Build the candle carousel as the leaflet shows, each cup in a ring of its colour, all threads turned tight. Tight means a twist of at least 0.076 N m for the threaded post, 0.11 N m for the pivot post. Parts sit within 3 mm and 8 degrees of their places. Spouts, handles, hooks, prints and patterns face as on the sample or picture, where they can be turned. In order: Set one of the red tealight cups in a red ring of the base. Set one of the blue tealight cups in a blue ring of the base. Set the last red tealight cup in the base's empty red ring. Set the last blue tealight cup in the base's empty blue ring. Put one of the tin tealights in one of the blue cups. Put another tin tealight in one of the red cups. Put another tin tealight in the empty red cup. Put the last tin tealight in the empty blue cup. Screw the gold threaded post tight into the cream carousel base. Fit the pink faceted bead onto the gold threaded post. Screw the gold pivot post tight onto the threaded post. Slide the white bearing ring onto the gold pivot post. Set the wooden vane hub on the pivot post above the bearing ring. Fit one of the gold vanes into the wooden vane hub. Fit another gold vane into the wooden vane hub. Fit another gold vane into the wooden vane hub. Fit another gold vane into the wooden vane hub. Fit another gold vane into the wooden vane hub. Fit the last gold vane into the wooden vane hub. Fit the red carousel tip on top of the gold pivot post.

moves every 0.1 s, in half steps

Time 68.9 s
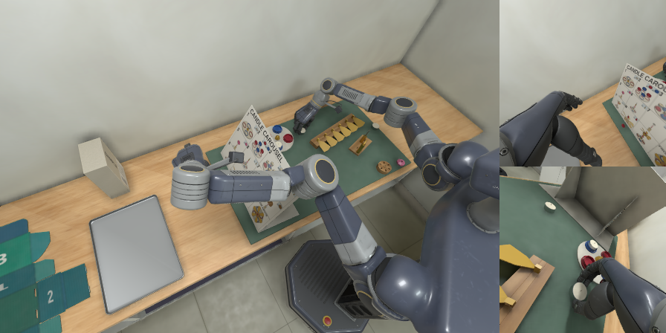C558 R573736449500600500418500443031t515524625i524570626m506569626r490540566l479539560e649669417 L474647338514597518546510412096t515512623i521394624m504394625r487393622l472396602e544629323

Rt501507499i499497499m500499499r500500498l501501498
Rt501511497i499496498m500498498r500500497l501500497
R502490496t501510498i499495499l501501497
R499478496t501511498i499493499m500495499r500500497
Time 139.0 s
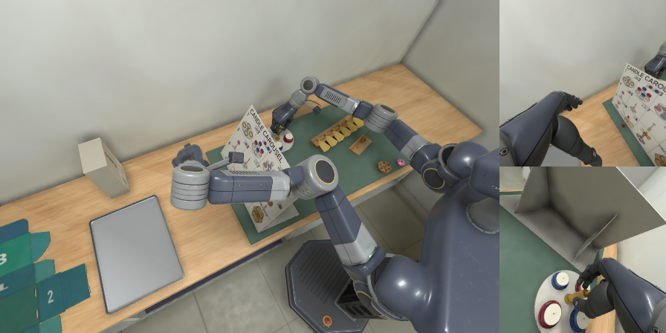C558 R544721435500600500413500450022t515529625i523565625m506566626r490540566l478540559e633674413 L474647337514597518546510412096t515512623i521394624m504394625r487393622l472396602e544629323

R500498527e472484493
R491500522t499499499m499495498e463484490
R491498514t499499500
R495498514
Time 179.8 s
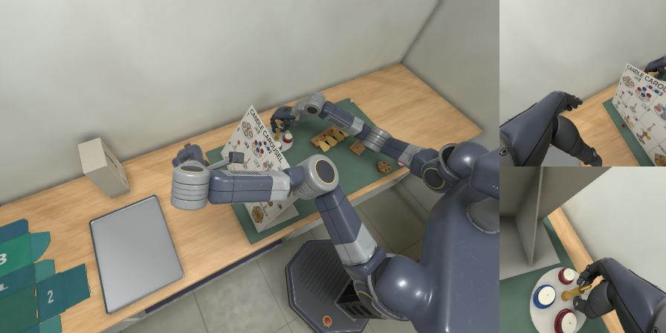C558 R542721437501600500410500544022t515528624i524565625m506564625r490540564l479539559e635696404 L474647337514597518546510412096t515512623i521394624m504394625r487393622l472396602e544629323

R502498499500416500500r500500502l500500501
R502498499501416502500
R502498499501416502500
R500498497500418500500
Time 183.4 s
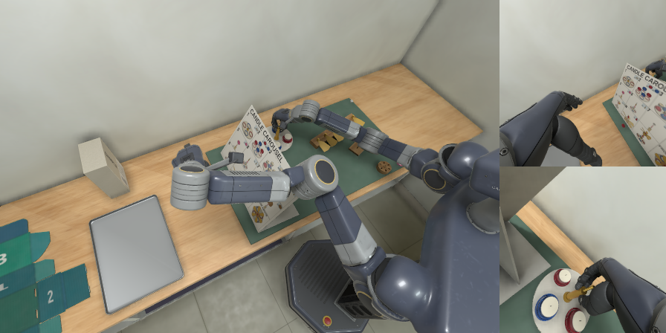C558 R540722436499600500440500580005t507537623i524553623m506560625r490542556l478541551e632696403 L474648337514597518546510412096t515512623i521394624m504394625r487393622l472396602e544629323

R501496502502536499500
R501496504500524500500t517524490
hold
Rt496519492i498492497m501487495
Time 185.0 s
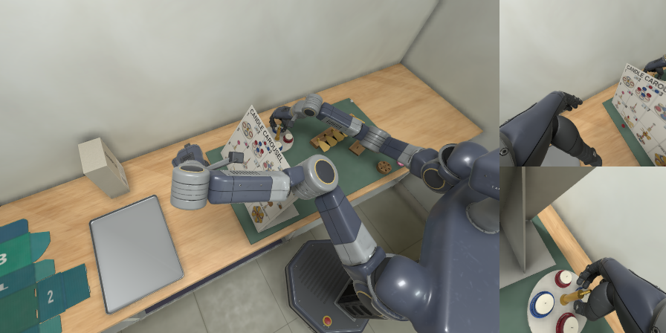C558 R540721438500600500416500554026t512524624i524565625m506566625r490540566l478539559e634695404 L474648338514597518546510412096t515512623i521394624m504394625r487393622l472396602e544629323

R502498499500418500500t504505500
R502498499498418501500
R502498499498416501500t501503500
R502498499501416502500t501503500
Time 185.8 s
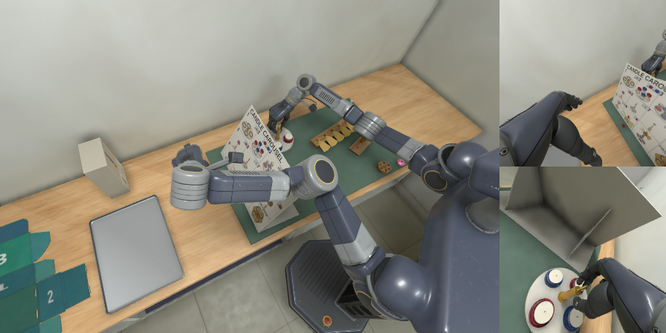C558 R540721438499600500413499451022t515528624i524565625m506565625r490540566l478539559e622679407 L474648337514597518546510412096t515512623i521394624m504394625r487393622l472396602e544629323

hold
hold
hold
hold
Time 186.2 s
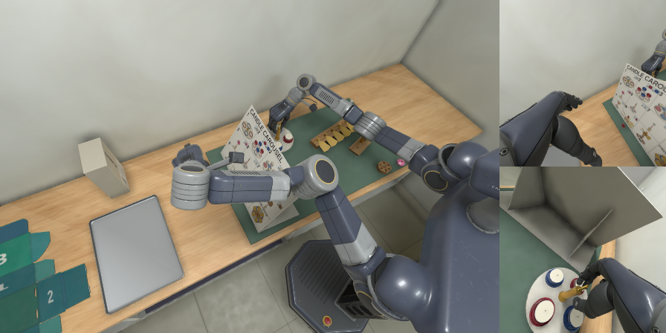C558 R540721438500600500413500451022t515528625i524565625m506565625r490540566l478539559e621679407 L474647337514597518546510412096t515512623i521394624m504394625r487393622l472396602e544629323

R506500495t500502500i500499500m500499500
R512500493500502500500t500506500i500495500m500496500
R512500496500514500500m500496500
R506500498500530500500t500505500i500495500m500495500
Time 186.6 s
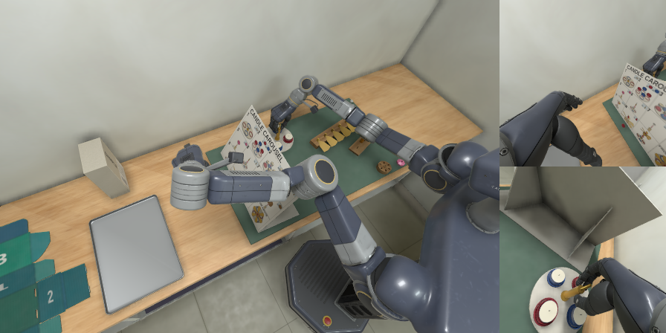C558 R542721437500600500409500458013t515533625i524562626m506561625r490540566l478539559e625682407 L474648337514597518546510412096t515512623i521394624m504394625r487393622l472396602e544629323

R503498498500538500500t500505500i500499500m500495500e532526503
R503498498500538500500t500500499m500495500
R502498499500536500500m500495500
R502500499500538500500t501499500i499500500m500495500
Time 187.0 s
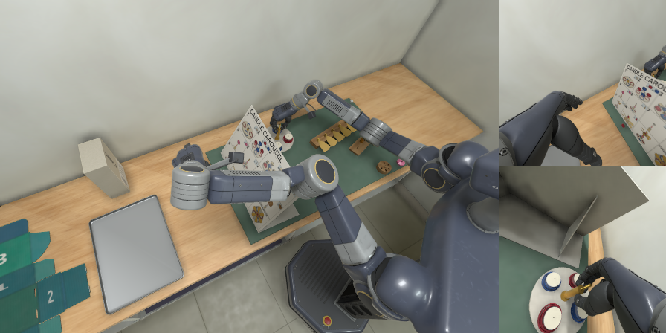C558 R542721437500600500401500485011t515533624i524562626m506556625r490540566l478539559e632688407 L474647337514597518546510412096t515512623i521394624m504394625r487393622l472396602e544629323

R503498498500538500500t501510498i499495499m500498499
R503498498500536500500t503525491i498487495m499492494r500500497l501501498
R503498498500538500500t504530487i498484494m499489492
R500498497500538500500t504529486i497483493m499489494r500500497l501501497
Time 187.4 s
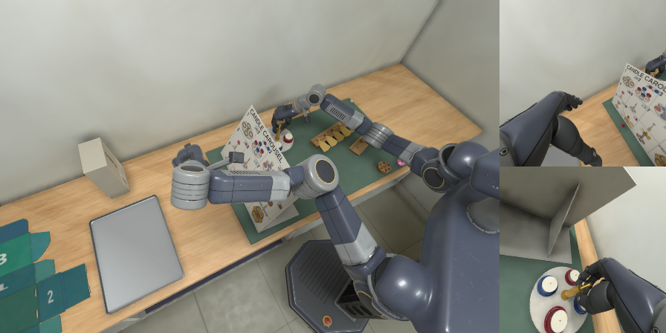C558 R543722437500600500401500515001t513538623i525561626m505548620r490540564l479540558e636692406 L474647337514597518546510412096t515512623i521394624m504394625r487393622l472396602e544629323

R499498498501538502500t506531485i496480492m500495498r500500497e507506500
R499496498501538502500t507533482i495479491m500493496r500500497l500500498
R499496498500536500500t509535481i495478490m500492495r500500497l500500498
R499496498500536500500t510536480i494476490m499490495r500500497l500500498
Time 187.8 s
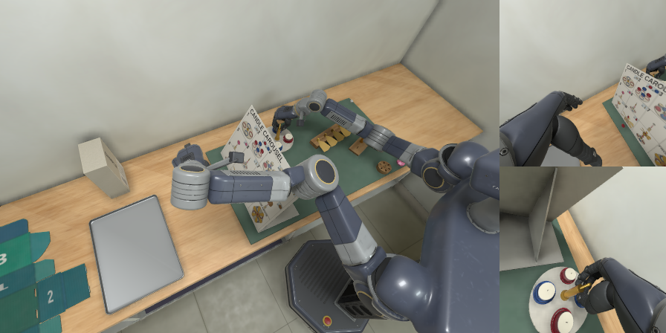C558 R543722437500600500409500542000t512539623i527560625m506547621r490540560l479540555e638694406 L474647338514597518546510412096t515512623i521394624m504394625r487393622l472396602e544629323

R498496497500538500500l500501498
R498496497500538500500t510537480r500501497l500501498
R498496497502538499500t511538479i491476489m499490494l500501498
R498498497502538499500
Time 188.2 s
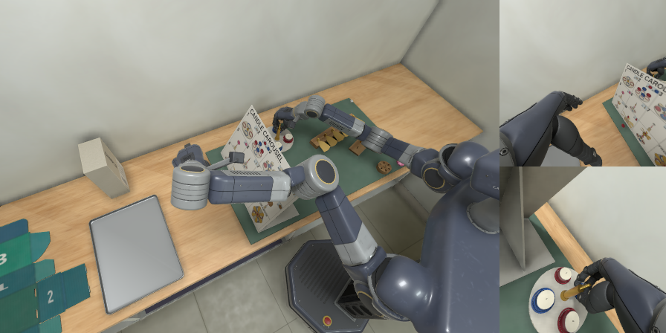C558 R543722437500600500425500566000t511539623i527558626m506547621r490541557l478541552e636696404 L474647337514597518546510412096t515512623i521394624m504394625r487393622l472396602e544629323

R499498498500538500500
R500498497500538500500t513538478r500501499l500501499
R498498494500536500500
R497498492499534498500e473488498
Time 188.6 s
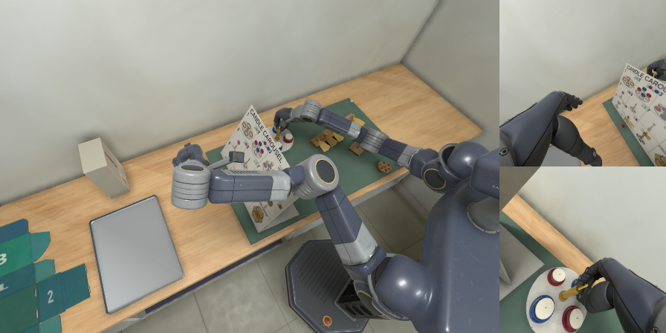C558 R543722438499600500447499585000t512540623i523558625m506547621r490542556l478542551e632696403 L474647338514597518546510412096t515512623i521394624m504394625r487393622l472396602e544629323

R495498494499522498500t512539478m498489493r499502499
Rt508538478i496478490
hold
hold
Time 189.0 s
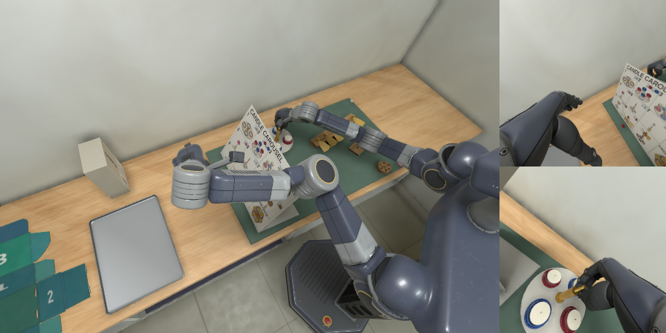C558 R543722438500600500453500588000t515546621i524551623m506548622r490543556l478542551e630695403 L474647338514597518546510412096t515512623i521394624m504394625r487393622l472396602e544629323

Rt505531481i496485493m498486492
R497496490i495486493
Rt505530482i497486493m498487492
Rt504520490i500490495m499494496r500499502l501499501
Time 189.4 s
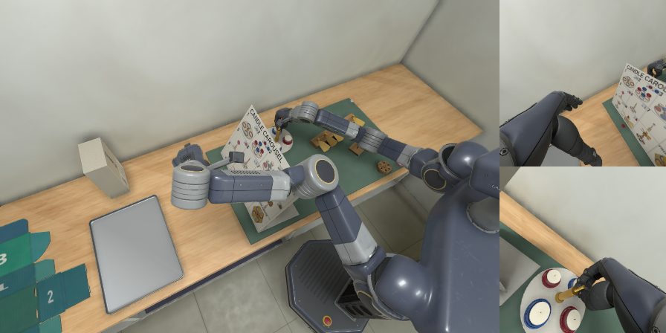C558 R543721438500600500453500588000t516546622i524551624m506548622r490543556l478542551e630695403 L474647338514597518546510412096t515512623i521394624m504394625r487393622l472396602e544629323

R494496489t500499499i498504500m500506501r500498505l501498505
R491496484t500483503i501513502m501516503r501496507
R486496481t500482503i501512501m501515503r500498507
Rt502481503l500500502
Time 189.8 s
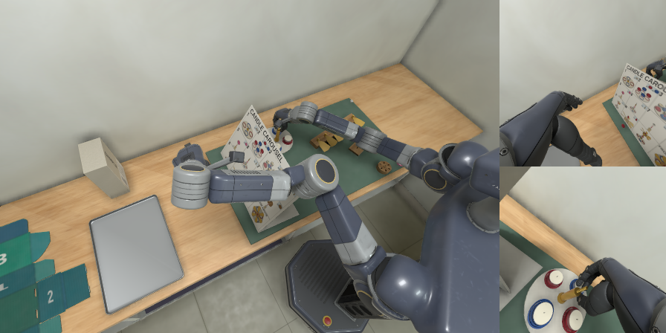C558 R542721436500600500452500588016t511532624i524563625m507563625r490540563l478540556e629695403 L475647338514597518546510412096t515512623i521394624m504394625r487393622l472396602e544629323

R493498488500494500500t505487502i500504500r500501503l500500502
R498500494500470500500t505493500r500500502
R502500499500442500500t501499500l500500502
R504498502500430500500t500503500r500500501
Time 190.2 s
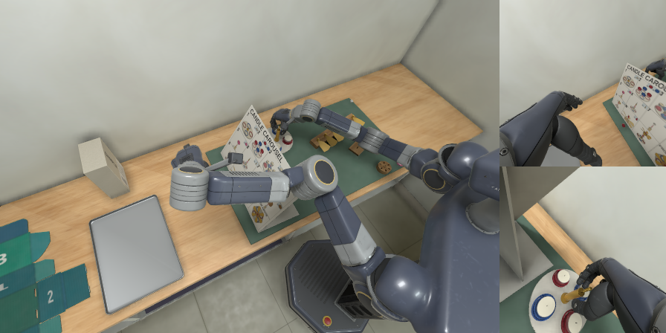C558 R541721435500600500429500570026t516524624i524565625m507565625r490540566l478540558e632695403 L474648337514597518546510412096t515512623i521394624m504394625r487393622l472396602e543629323

R503498500500428500500t499504500l500499501e526492515
R502498499500428500500t499503500
R502498499500434500500
R502498499501460502500l501500501
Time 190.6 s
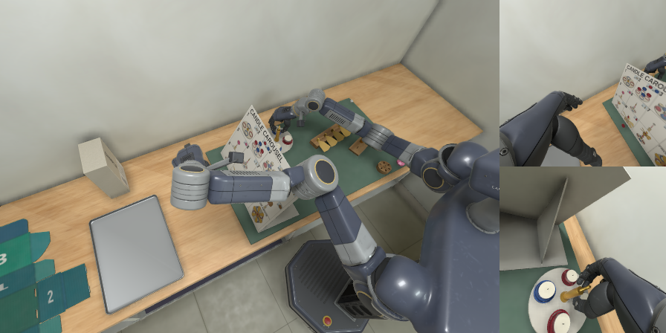C558 R541721436500600500404500527022t515528624i524565625m507565625r490540566l478539559e637693406 L474648337514597518546510412096t515512623i521394624m504394625r487393622l472396602e544629323

R502498499501486502500
hold
hold
hold
R501500494499500498500t500505500i500496500m500495500
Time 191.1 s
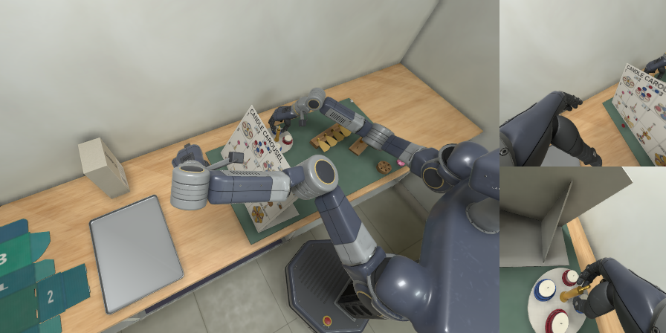C558 R541721436500600500403500525022t515528624i524565625m507565625r490540566l479539560e637693406 L474647337514597518546510412096t515512623i521394624m504394625r487393622l472396602e544629323

R503500490
Ri500496500m500495500
R502500496t500504500i500496500m500495500
Rt500504500i500496500m500495500
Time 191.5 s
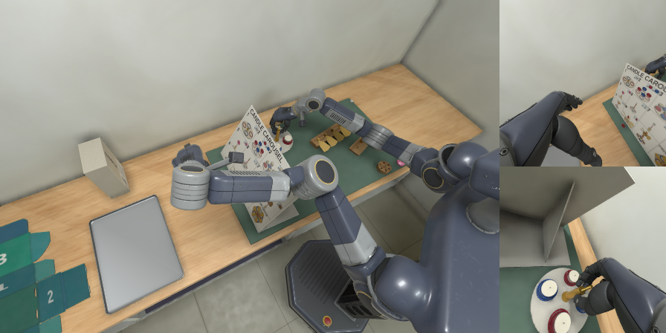C558 R541721435500600500403500525012t515533625i524560625m507559626r490540566l479539560e637694406 L474647337514597518546510412096t515512623i521394624m504394625r487393622l472396602e544629323

R500498497500502500500t500499500i500496500m500499500
R500498497500512500500t500502499i500499500m500498499
R502500499500524500500t501517494i498494498m499492496r500500498l500500499
R502500499500530500500t504532486i497487494m498485492r500500497l500500497
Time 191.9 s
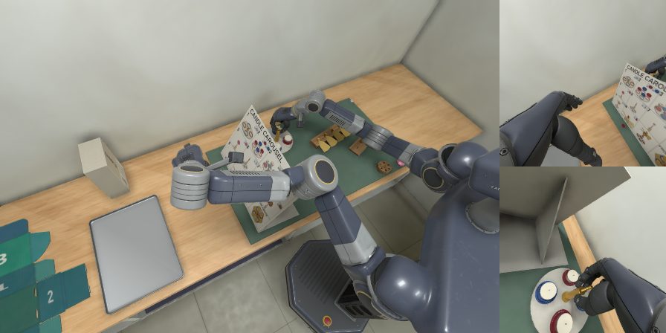C558 R541721435500600500407500537009t514534624i524558625m506558625r490540565l479540559e637694406 L474648337514597518546510412096t515512623i521394624m504394625r487393622l472396602e544629323

R502498499500530500500t505536483i497484493m498483491
R502498499500530500500t505531486i498487494m499486493r500500497l501500497
R499496498500528500500t506533484i497484493m502488494r500500497l501501498e493494500
R497496500501518502500t507535481i495480491r500500497l501501498
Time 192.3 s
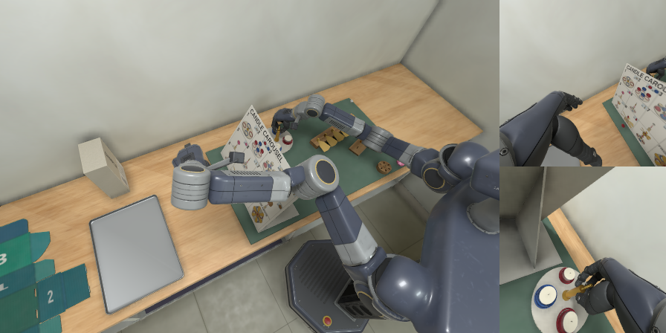C558 R542722435500600499417501556001t514538623i526559625m505549622r490540562l479540556e636695405 L475647337514597518546510412096t515512623i521394624m504394625r487393622l472396602e544629323

Rt507536480i494478490r500500497l500500498
Rm500494497r500500497l500500498
Ri494476489l500500498
Rr500501497l500501498
R495500496
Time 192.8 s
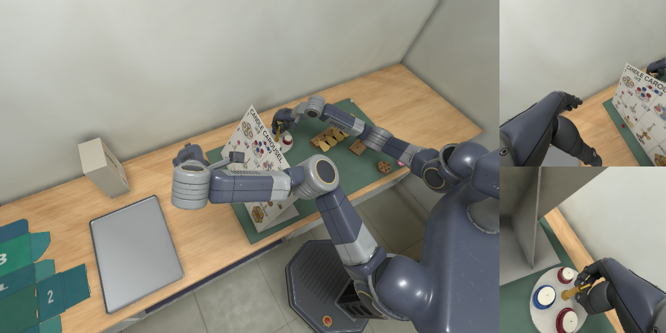C558 R542722435500600499418500557001t515538623i528559625m506549622r490540558l479541553e636695405 L475647338514597518546510412096t515512623i521394624m504394625r487393622l472396602e544629323

R495504496
R494508495i492477489m499495498r499501499l500501499
R494512495
R495516496499498498500
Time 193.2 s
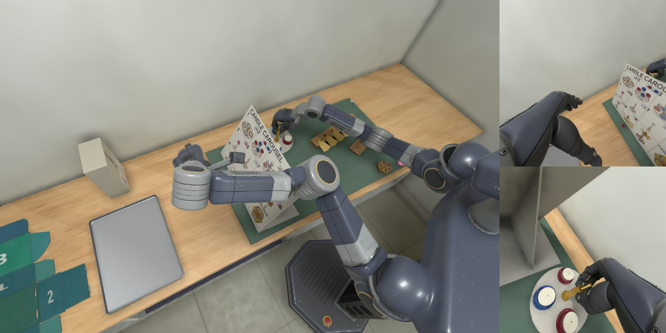C558 R542722435499600500418499557002t514537623i523560625m505549622r490541557l478542551e636695405 L475647337514597518546510412096t515512623i521394624m504394625r487393622l472396602e543629323

R496520498t508537480i496475488m500497499r500502499
hold
Rt507537480i498479491m500491494
hold
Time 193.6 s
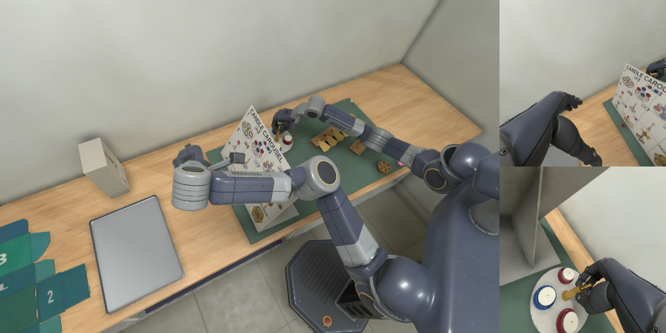C558 R542722435499600500418499557001t514537623i524560625m505547621r490543556l478542551e636695405 L475647337514597519546510412096t515512623i521394624m504394625r487393622l472396602e543629323

hold
R496510498
R498504497500500497500
R499500498500506497500
R499496498500512500500
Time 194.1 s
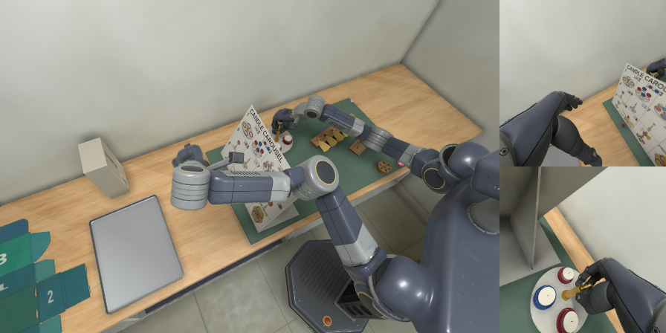C558 R542722435500600499419501559000t514538623i525560626m505546620r490543556l478542551e636695405 L474648337514597518546510412096t515512623i521394624m504394625r487393622l472396602e543629323

R499496498500522500500
R499496498502530499500
R499496498502534499500
R497498500501536502500
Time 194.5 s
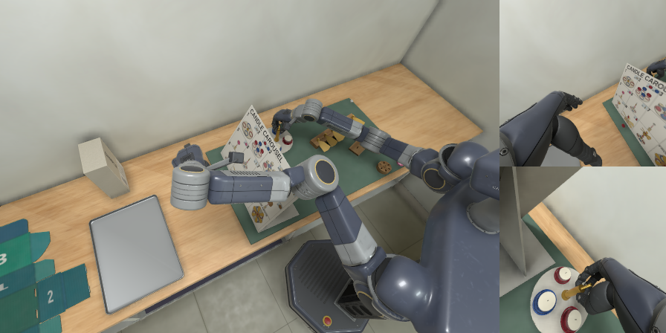C558 R542722434500600499433501574000t513538623i525560626m505546620r490543556l478542551e633696404 L474647337514597518546510412096t515512623i521394624m504394625r487393622l472396602e543629323

R497498500501538502500
R498496501502534499500
R498496501502522499500
hold
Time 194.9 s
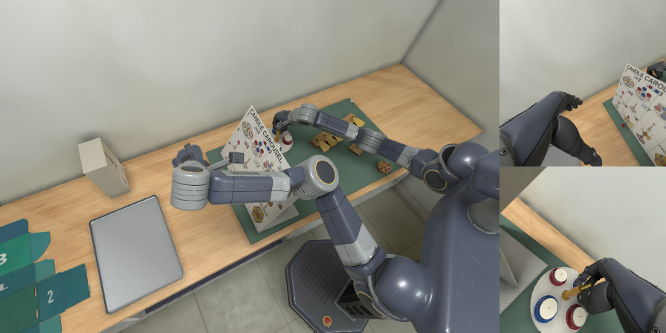C558 R542722434500600500451500587000t511539623i526559625m505547621r490543556l478542551e629695402 L474647337514597518546510412096t515512623i521394624m504394625r487393622l472396602e543629323

hold
Rt508527488i496484494m500494496
Rt503510497i498495498m500498499
Rt500499500i500501500m500501500
R498496501t500498500i499502500m500502500
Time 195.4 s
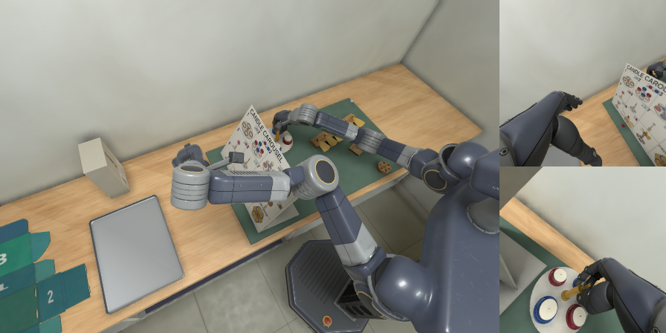C558 R542722435500600500452500588002t511537623i526560625m505548621r490543556l478542551e629695402 L474647337514597518546510412096t515512623i521394624m504394625r487393622l472396602e544629323

Rt500498500i500503500m500504501
R499492498t500497499i500504500m500505501
R499480498t502488500i499511500m500519503r500498504l501498503e494484509
R499466498t504479500i499515500m500528503r500499504l500499503
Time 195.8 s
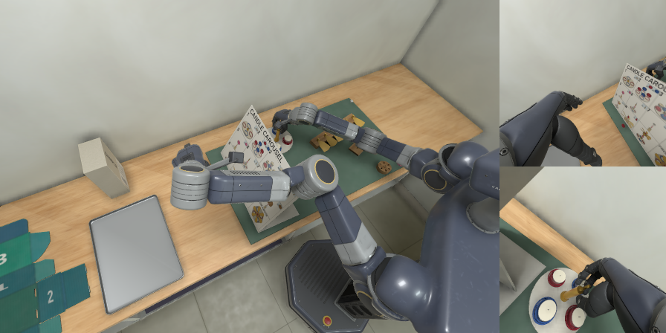C558 R541720435500600500452500588014t511532623i526566626m505555622r490542557l478542552e629694403 L474648337514597518546510412096t515512623i521394624m504394625r487393622l472396602e544629323

R502456499t503485501i498510500m500528503r500498507l501498505
R503450498m501512502l500499503
R503450498t501499501m501501501r500500504
R502450499r500500502l500500502
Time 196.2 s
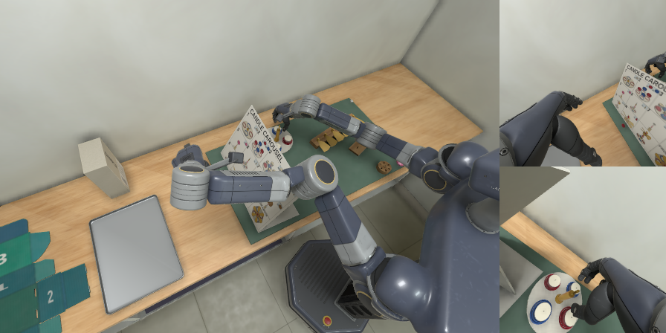C558 R541710435500600500452500588045t514517624i524576626m506579625r490541563l478540556e627689405 L474647337514597518546510412096t515512623i521394624m504394625r487393622l472396602e544629323

R502458499r500500502
R502468499t500501500m500499500
R502482499r500500502l500500501
R502494499
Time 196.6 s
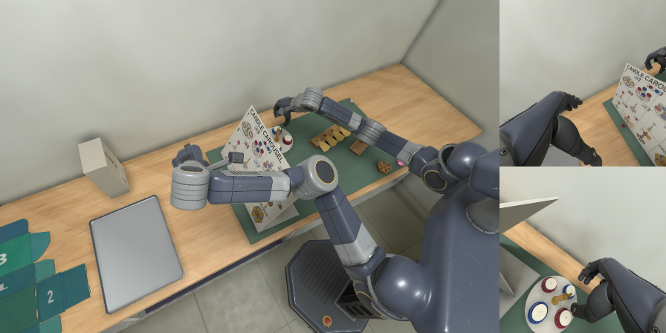C558 R541703435500600500452500588044t515517625i524576626m506576625r490541565l478540558e625686406 L474647337514597518546510412096t515512623i521394624m504394625r487393622l472396602e544629323

Rl501500501
hold
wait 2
R500498497l500499501e504482509
Re515460524
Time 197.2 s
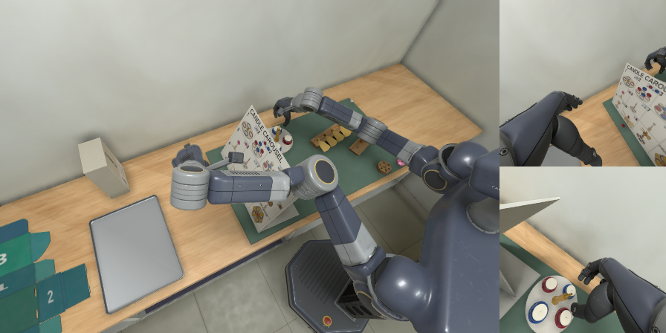C558 R541703435500600500452500588044t515517625i524576626m506576625r490541567l479539560e626684407 L474647337514597518546510412096t515512623i521394624m504394625r487393622l472396602e544629323

Re520448530
Re520446527
Re518440524
Re516434521
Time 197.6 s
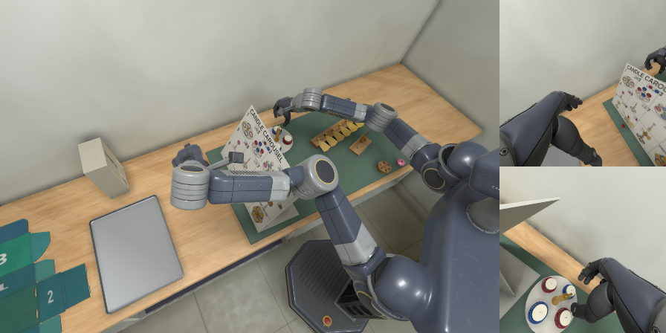C558 R541703435500600500452500588044t515517625i524576626m506576625r490541567l479539560e631672413 L474647337514597518546510412096t515512623i521394624m504394625r487393622l472396602e544629323

Re512434516
Re508434511
Re505432506 Le497504500
Re501432502 Le497504500
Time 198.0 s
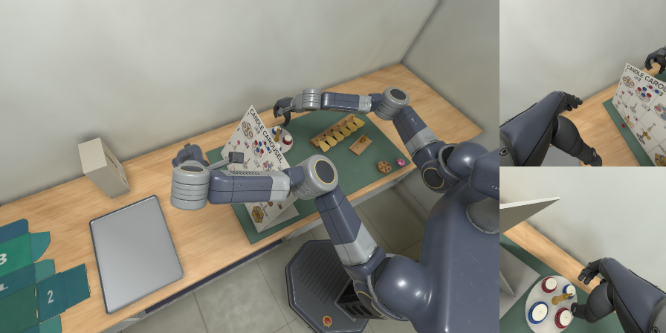C558 R541703435500600500452500588044t515517625i524576626m506576625r490541567l479539560e634657416 L474647337514597518546510412096t515512623i521394624m504394625r487393622l472396602e543629323

Re500430497
Re496450495
hold
hold
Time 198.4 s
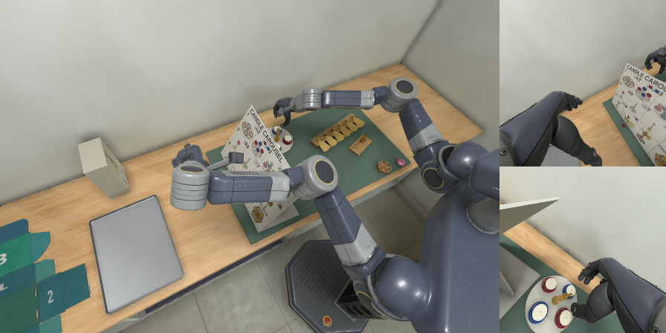C558 R541703435500600500452500588044t515517625i524576626m506576625r490541567l479539560e634646415 L474648337514597518546510412096t515512623i521394624m504394625r487393622l472396602e543630323

hold
Re496492498
Re495468494
Re492454489
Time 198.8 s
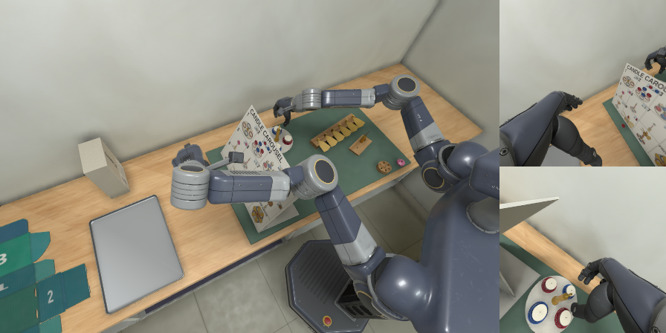C558 R541703435500600500452500588044t515517625i524576626m506576625r490541567l479539560e634643415 L474648337514597518546510412096t515512623i521394624m504394625r487393622l472396602e543629323

Re489450486
Re487450482
Re486452481
Re488466484
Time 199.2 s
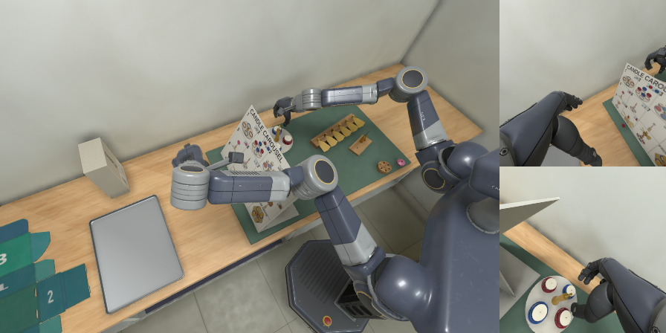C558 R541703435500600500452500588044t515517625i524576626m506576625r490541567l479539560e632632411 L474647337514597518546510412096t515512623i521394624m504394625r487393622l472396602e543630323

hold
hold
hold
R503494500 L502494499
R503482500e496484498 L503480498e499482498
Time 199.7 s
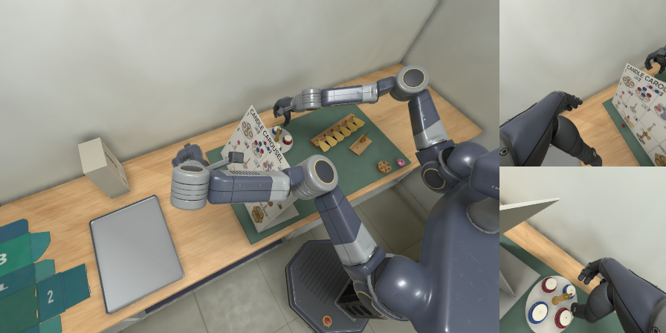C558 R541702435500600500452500588044t515517625i524576626m506576625r490541567l479539560e631629410 L474647338514597518546510412096t515512623i521394624m504394625r487393622l472396602e543629323

R503468498e494468499 L503466498e499466498
R502462496e496466501 L503464498e498464501
R503472498e496476501 L503474498e497474500
R502486499e496492501 L502488499e497488500
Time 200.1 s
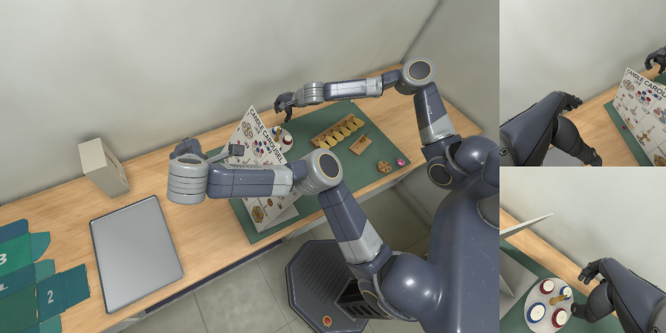C558 R542695435500600500452500588044t515517625i524576626m506576625r490541567l479539560e631622410 L474640337514597518546510412096t515512623i521394624m504394625r487393622l472396602e544622323

Re496502501
hold
hold
hold
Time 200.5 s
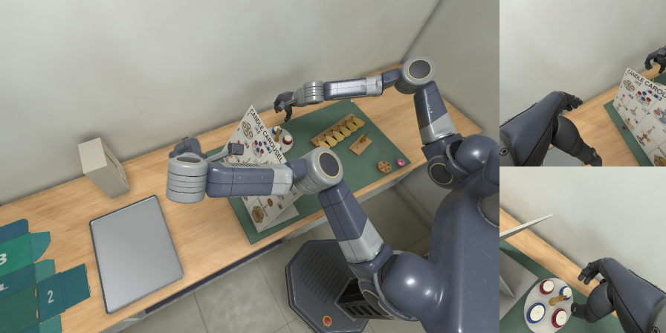C558 R541695435500600500452500588044t515517625i524576626m506576625r490541567l479539560e631622410 L474640338514597518546510412096t515512623i521394624m504394625r487393622l472396602e544622323

hold
Re500520507
Re504538515
Re505544516 L502498499
